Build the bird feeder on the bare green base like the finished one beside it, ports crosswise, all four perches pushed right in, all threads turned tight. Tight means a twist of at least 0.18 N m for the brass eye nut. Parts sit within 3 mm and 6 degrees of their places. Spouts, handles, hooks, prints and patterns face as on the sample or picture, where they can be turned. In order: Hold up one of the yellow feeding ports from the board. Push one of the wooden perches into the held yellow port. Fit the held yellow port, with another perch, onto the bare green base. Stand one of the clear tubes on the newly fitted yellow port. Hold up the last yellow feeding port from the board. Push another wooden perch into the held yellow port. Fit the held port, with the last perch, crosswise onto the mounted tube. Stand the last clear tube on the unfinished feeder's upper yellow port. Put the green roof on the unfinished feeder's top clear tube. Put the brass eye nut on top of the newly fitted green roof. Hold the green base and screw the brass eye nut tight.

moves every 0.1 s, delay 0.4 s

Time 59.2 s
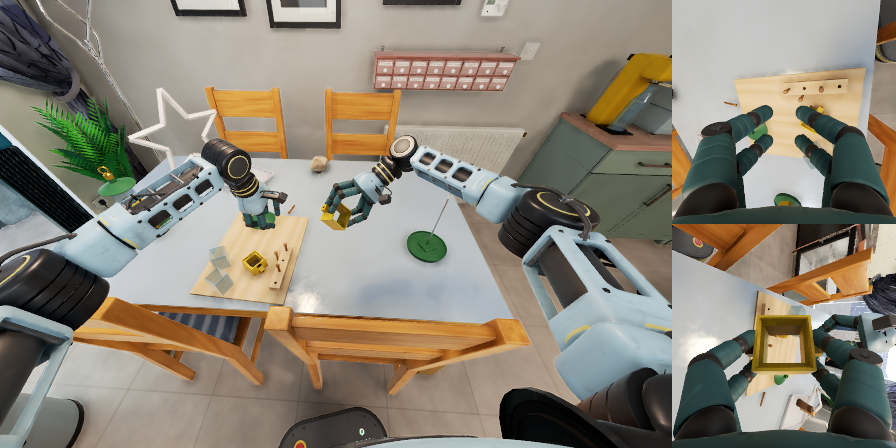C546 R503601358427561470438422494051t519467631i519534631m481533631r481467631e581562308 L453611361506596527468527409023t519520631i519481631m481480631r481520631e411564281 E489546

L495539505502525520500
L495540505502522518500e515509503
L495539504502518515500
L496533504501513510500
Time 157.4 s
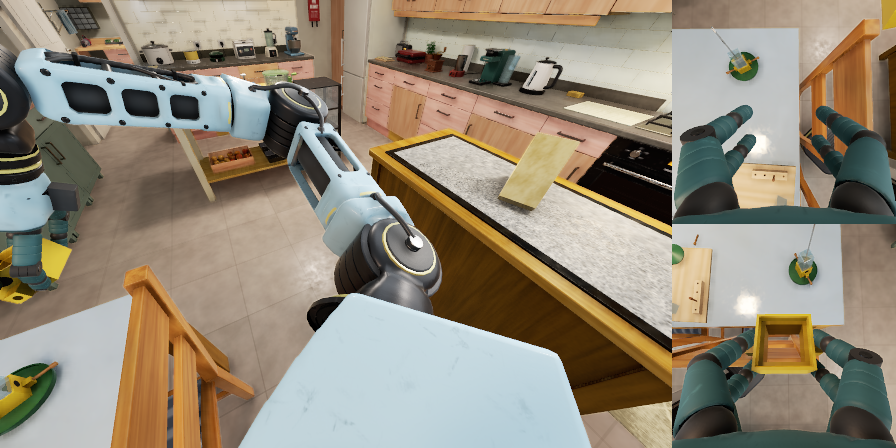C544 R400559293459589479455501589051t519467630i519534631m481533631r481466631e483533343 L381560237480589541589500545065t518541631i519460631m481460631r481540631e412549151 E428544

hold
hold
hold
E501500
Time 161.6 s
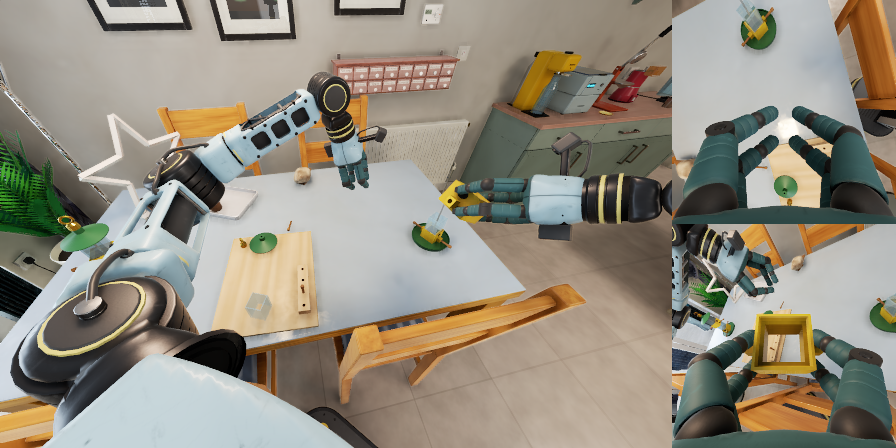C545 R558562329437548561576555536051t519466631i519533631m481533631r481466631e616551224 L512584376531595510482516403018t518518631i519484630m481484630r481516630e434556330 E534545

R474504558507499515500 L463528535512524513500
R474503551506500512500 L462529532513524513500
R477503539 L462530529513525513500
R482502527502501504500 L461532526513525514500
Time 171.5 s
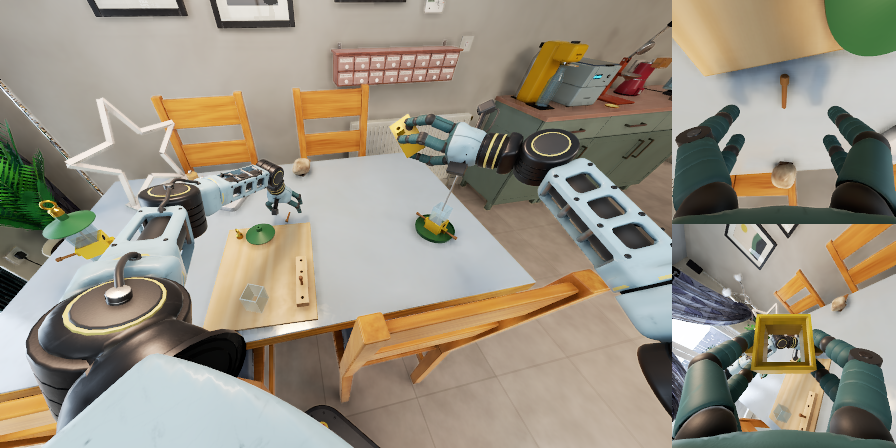C545 R541551366424514563552571547051t519466631i519533631m481533631r481466631e589559256 L451641417502592540400500506083t518549631i519449631m481451631r481550631e426567325 E534545

L500502498500499500500t499489488i500515485m500513486r500486485
Lt499492493i500511488m500509490r500490489
L500501498501498500500t500492497i500508493m500508494r500492493
L500501498i500508496m500509497r500492496
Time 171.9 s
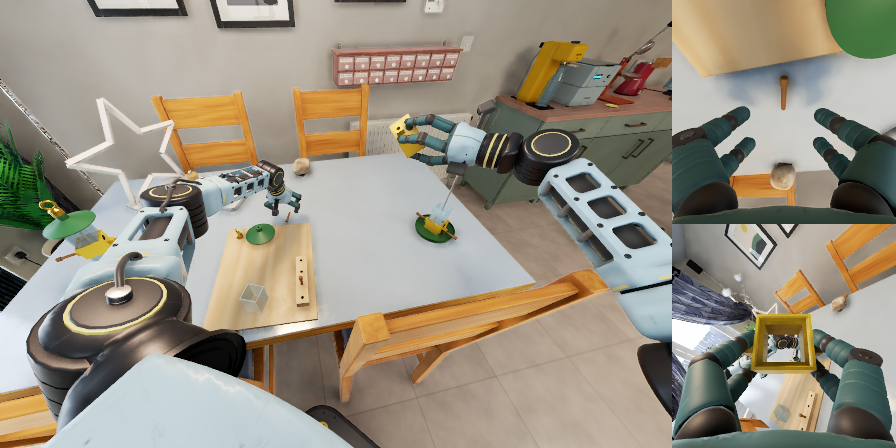C545 R541551366424514563552571547051t519466631i519533631m481533631r481466631e589559256 L451642418502592540400500505051t519530616i519463622m481466620r481536621e427568325 E534545

L500501499t500499499i500502499m500502499r500498499
L500501498500499500500t500495498i500504497m500503497r500496497
L501501498t500498500i500505499m500503499r500496499
L500502498500499500500t500497498i500506497m500506497r500495497
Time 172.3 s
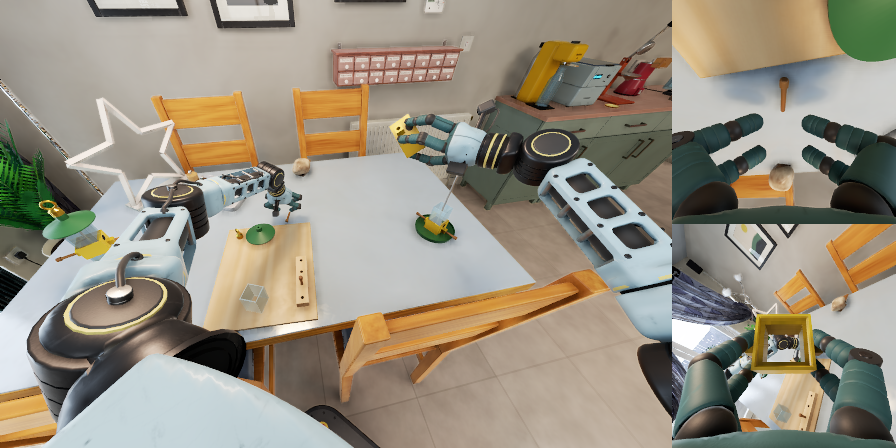C545 R541551366424514563552571547051t519466631i519533631m481533631r481466631e589559256 L451643417501591541400500504027t518520609i519477610m481478610r481523610e427568325 E534545

L500502498500499500500t500495497i500510495m500510495r500490495
Lt500499500i500501500m500501500r500499500
L500501498500499500500t500497500i500504499m500503499r500496499
L500501498t500503502i500497503m500496503r500503503
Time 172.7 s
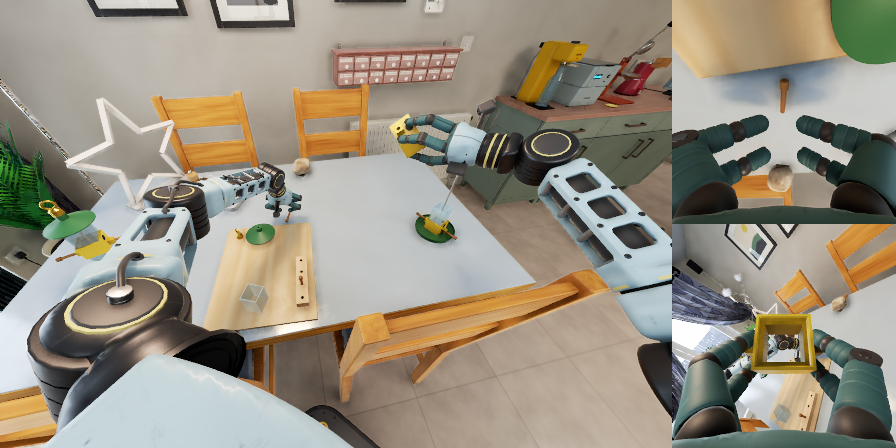C545 R541551366424514563552571547051t519466631i519533631m481533631r481466631e589559256 L451643417501591540400500503021t518518608i519481608m481481608r481519608e427568326 E534545

L500501498500498500500m500497503
L500501498i500497502
L500502498t500501501
hold
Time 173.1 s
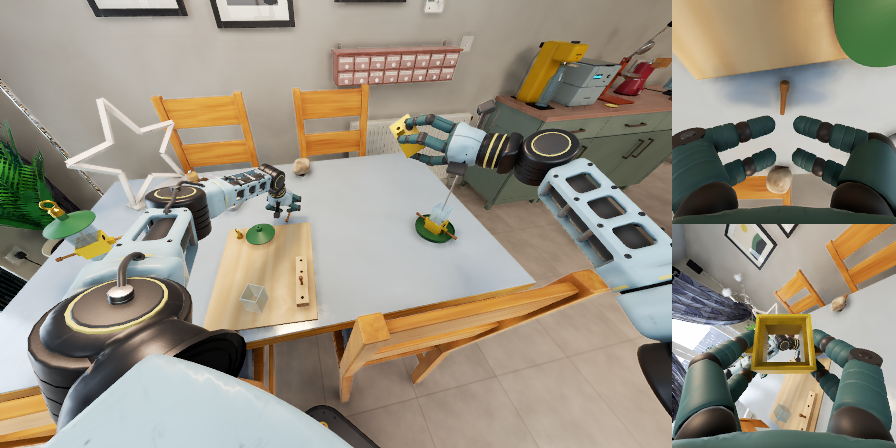C545 R541551366424514563552571547051t519466631i519533631m481533631r481466631e589559256 L451644417501592540400500502014t518515607i519485607m481485607r481515607e428569326 E534545

L500501498501499500500
L500501499
L500501498500499500500
L500502498500499500500
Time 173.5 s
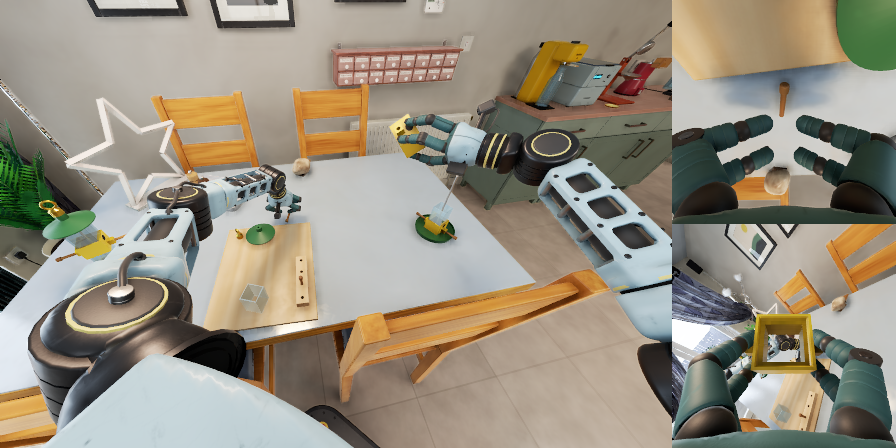C545 R541551366424514563552571547051t519466631i519533631m481533631r481466631e589559256 L451645417500592540400500500019t518518609i519483609m481482609r481518609e428569326 E534545

L500504498
L500507498
L500509499
L500510499
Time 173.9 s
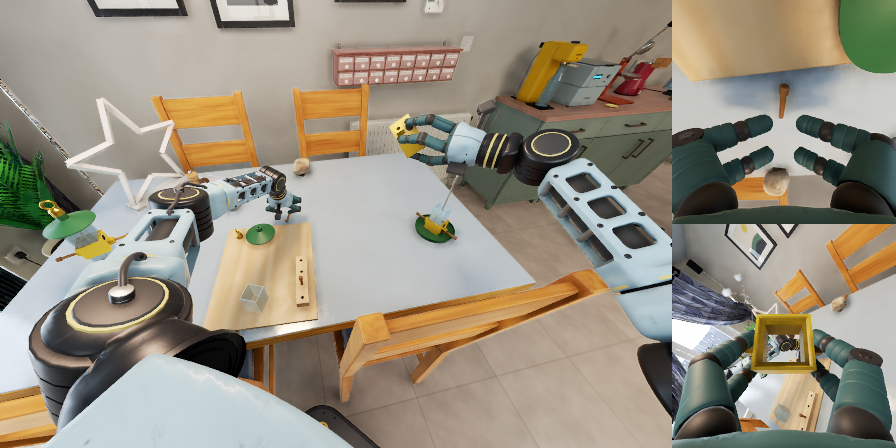C545 R541551366424514563552571547051t519466631i519533631m481533631r481466631e589559256 L451646417500591540400500499019t518518609i519483609m481482609r481518609e429570326 E534545

L500510498
L501510497
hold
L500502498
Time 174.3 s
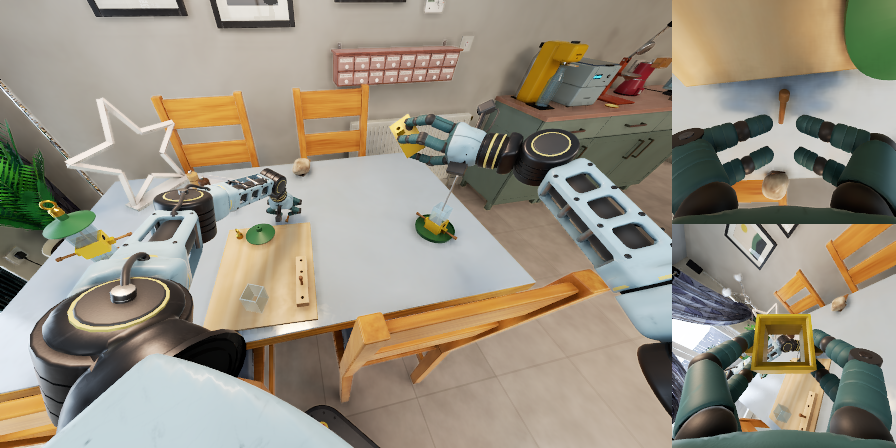C545 R541551366424514563552571547051t519466631i519533631m481533631r481466631e589559256 L451650418500591540400500499019t518518609i519483609m481482609r481518609e430571326 E534545

hold
hold
hold
hold
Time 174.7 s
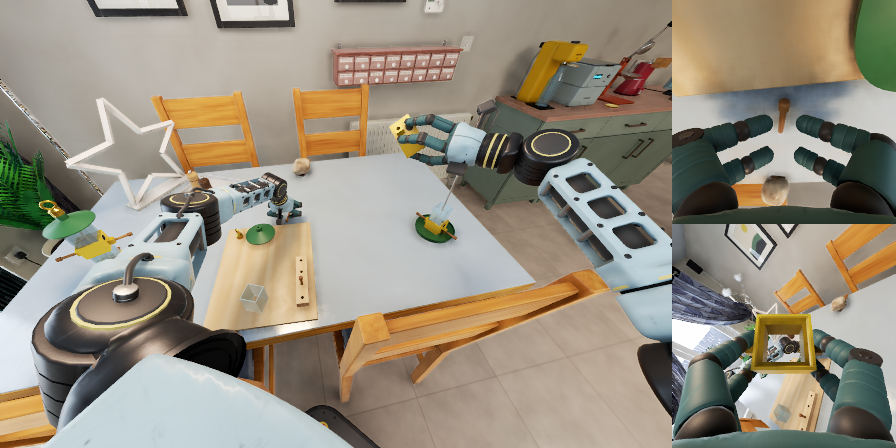C545 R541551366424514563552571547051t519466631i519533631m481533631r481466631e589559256 L451652417500591540400500499019t518518609i519483609m481482609r481518609e432573326 E534545

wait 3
L501500498500502500500
L502503498500504500500
L502505497500505500500
L502507497501505500500
L502507497
L501507497
L500506498500501500500
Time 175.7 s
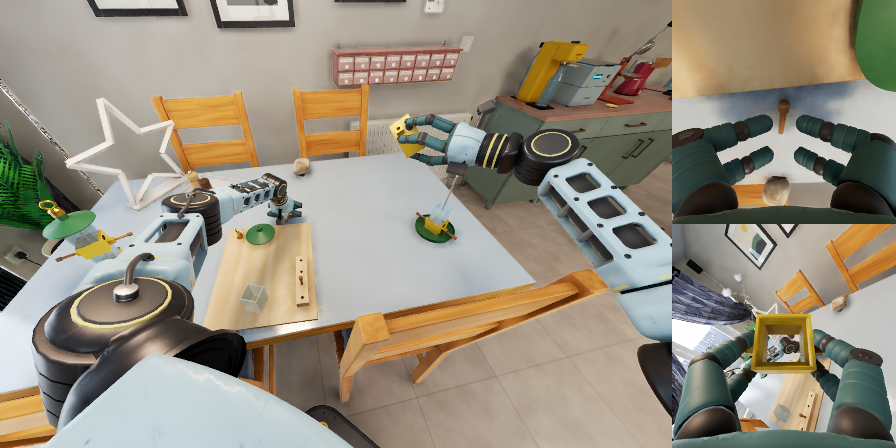C545 R541551366424514563552571547051t519466631i519533631m481533631r481466631e589559256 L451653418501591540400500502019t518518609i519483609m481482609r481518609e432573326 E534545

L500506498
hold
hold
Li500499501
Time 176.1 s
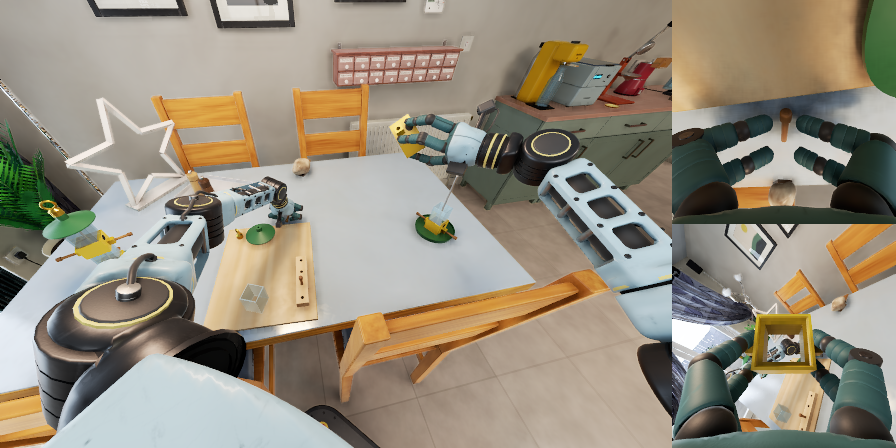C545 R541551366424514563552571547051t519466631i519533631m481533631r481466631e589559256 L452656417502591541400500505019t518518609i519483609m481482609r481518609e433575326 E534545

hold
hold
Lt500496501i500504501m500505500r500495500
L501500498
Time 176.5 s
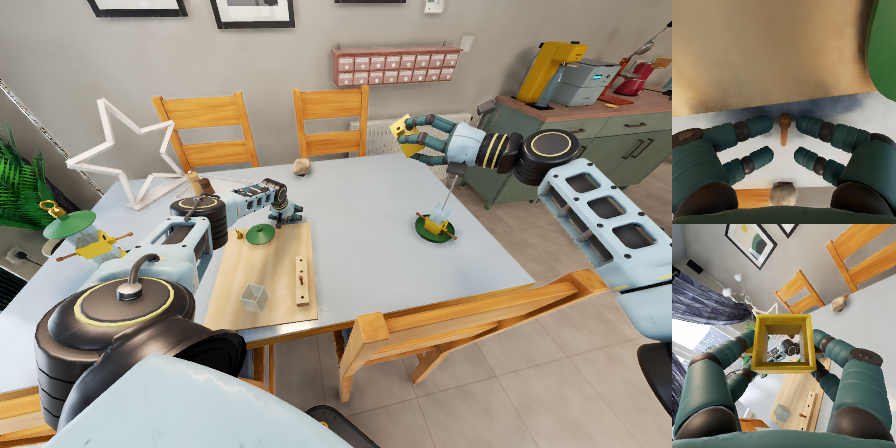C545 R541551366424514563552571547051t519466631i519533631m481533631r481466631e589559256 L451656418502591541400500505019t518518608i519483608m481482609r481518609e434575326 E534545

Lt500496501i500504501m500505500
Lt500495501i500504501m500505500r500495501
L500500498i500504501m500505500
Lt500495500i500504501m500505500r500495500
L500499498t501501500i500499500m500505500r500495500
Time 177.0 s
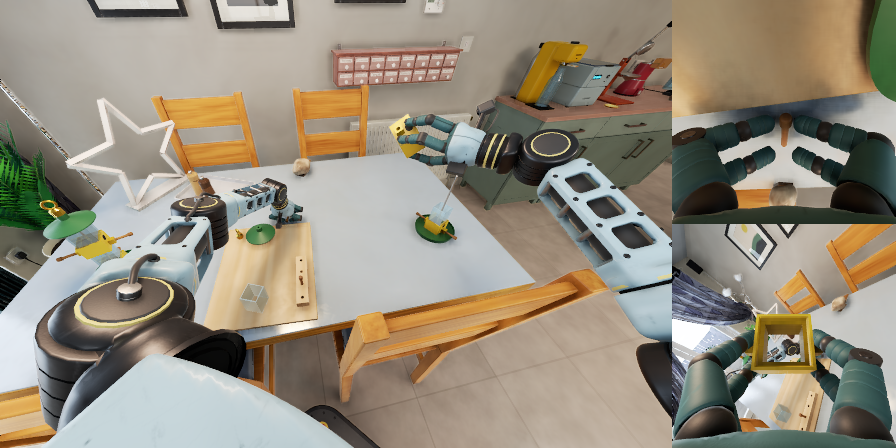C545 R541551366424514563552571547051t519466631i519533631m481533631r481466631e589559256 L451656418502591540400500505012t518514609i519486608m481486609r481514609e434575326 E534545

L500499498m500505500r500495500
L500498498t500498499i500502499m500502499r500499499
L500497498t500494497i500508496m500505495r500495495
L500496498t500492495i500512492m500509491r500491491
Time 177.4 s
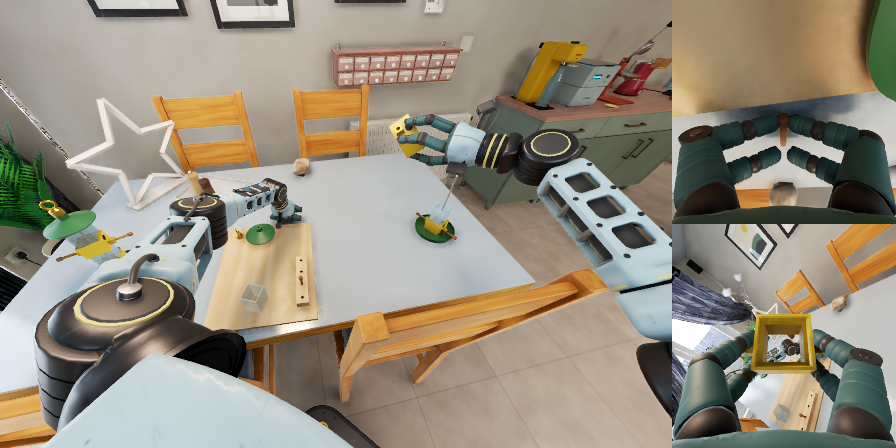C545 R541551366424514563552571547051t519466631i519533631m481533631r481466631e589559256 L451656417502591540400500505006t518510610i519488609m481491609r481509609e434575326 E534545

L500495498t500492494i500513491m500510491r500490491
L500495498t500494497i500509494m500507495r500493495
L500495498t500497499i500506497m500504498r500496498
L500495498i500504497m500503498r500497498
